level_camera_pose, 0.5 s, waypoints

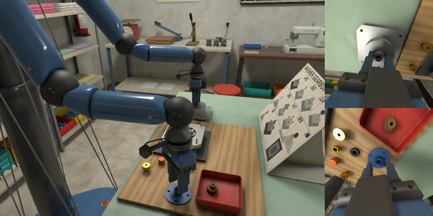R 31 469 474, 0 100 0, 47 1 -88, 40. L 150 461 989, 0 100 0, -34 0 -94, 34. Base. Camera 1367, -1 44 90, 100 3 0
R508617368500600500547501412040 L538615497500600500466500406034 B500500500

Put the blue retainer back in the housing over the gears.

R508624368500600500547500412000 L537615497500600500466500406024
